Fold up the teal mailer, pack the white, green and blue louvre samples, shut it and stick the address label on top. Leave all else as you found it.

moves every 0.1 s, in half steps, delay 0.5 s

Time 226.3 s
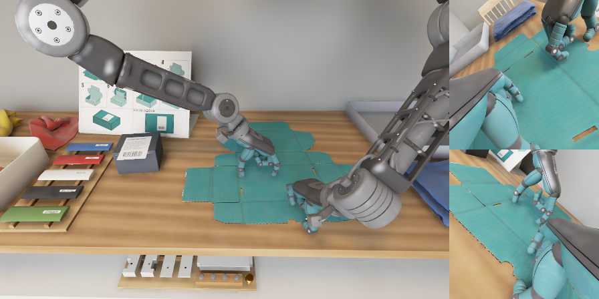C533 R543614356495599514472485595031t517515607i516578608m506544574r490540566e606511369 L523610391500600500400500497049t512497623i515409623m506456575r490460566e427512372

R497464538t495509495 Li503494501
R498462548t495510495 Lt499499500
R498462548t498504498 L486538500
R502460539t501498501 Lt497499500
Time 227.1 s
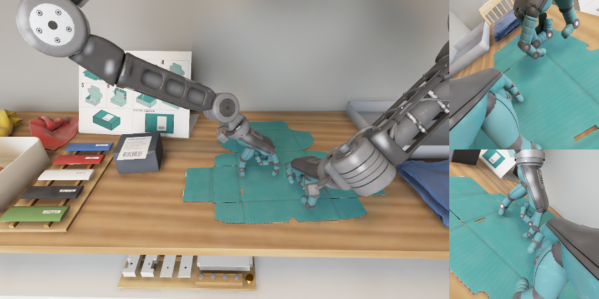C533 R543603366496599515472485595026t514520605i516578608m506544574r490540566e618509372 L523610391500600500400500497049t514497623i515409624m506456575r490460566e427512372

R512524550501536498500 Li502497501
R510528544501536498500
R506530536500530500500 Lt498498501i502498501
R505530529500522500500
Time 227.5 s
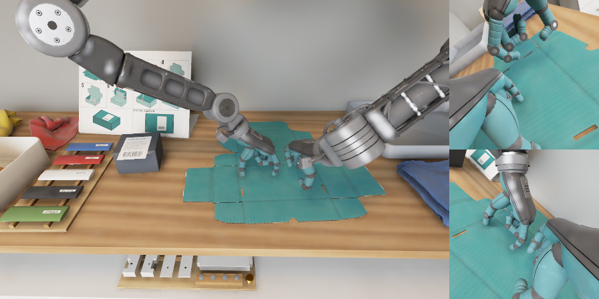C533 R543600377497599515479485597029t516517607i516578608m506544574r490540566e622508376 L523610391500600500400500497049t514496623i515409624m506456575r490460566e427513372

R507530523501514498500 Li502499501
R505526515500508500500 Lt498497500
R500504496500498500500 Lt498496500
R499478476500488500500
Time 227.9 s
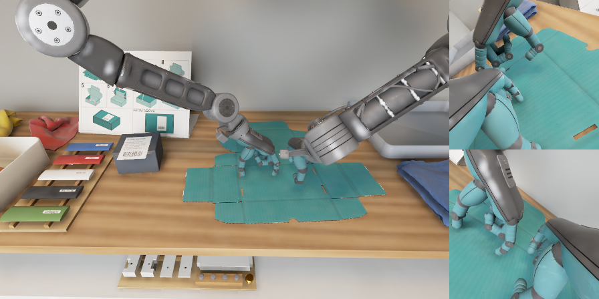C533 R545605386500599515503485599029t516517607i516578608m506544574r490540566e616511375 L523610391500600500400500497049t514496623i515409624m506456575r490460566e427513372

R498462461500482500500 Li501499500
R499460457500480500500 Lt498496500
R497470451500480500500 Lt498495500
R499482445500480500500
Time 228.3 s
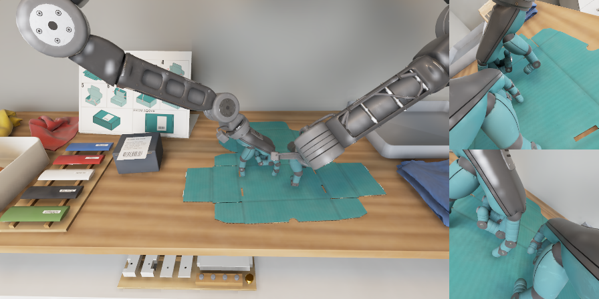C533 R545610389501599516509484598029t516517607i516578608m506544574r490540566e613512375 L523610391500600500400500497049t514497624i515410624m506456575r490460566e427513372

R499496448500482500500 Lt499494500i502501501
R500506451500484500500
R500512455500486500500 Li502502502
R500512462500488500500 Lt498494501
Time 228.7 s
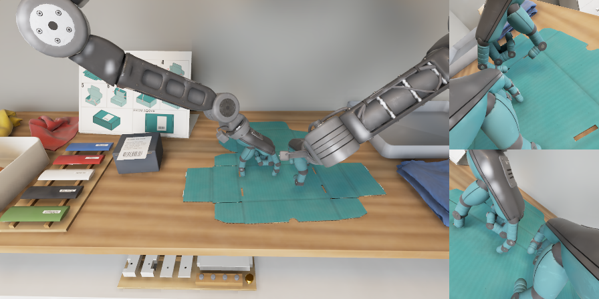C533 R544602380499599515496485599029t516517607i516578608m506544574r490540566e618509373 L523610391499600500400499497049t514497623i515409623m506456575r490460566e427513372

R499508478500492500500 Lt498493501i501503502
hold
R503500499 Lt499492500
Lt499491500i502503501
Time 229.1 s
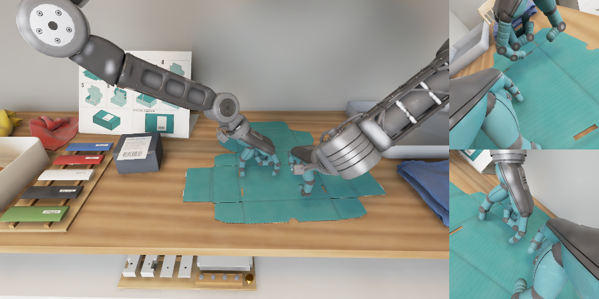C533 R544603369498599515484485597029t516517607i516578608m506544574r490540566e617508371 L523610391499600500400499497049t514497623i515409623m506456575r490460566e427513372

R504502498
R502504482500494500500
R502506463500488500500 Lt499490500
R505514447500486500500 Li502504501
R505522442500486500500
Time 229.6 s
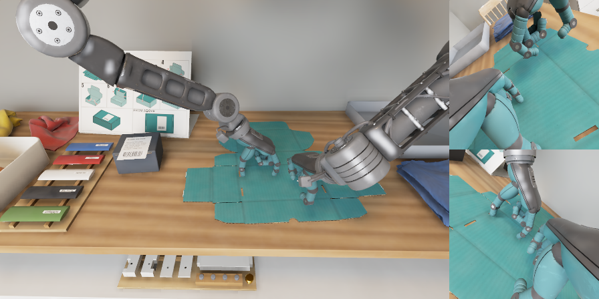C533 R543604367497599515480484597029t516517607i516578608m506544574r490540566e616509371 L523610391500600500400500497049t513497624i515410624m506456575r490460566e427513372

R503530457 Lt500489500i502505501
R503536480
R502534497 Li502506501
R502526504 Lt500489500
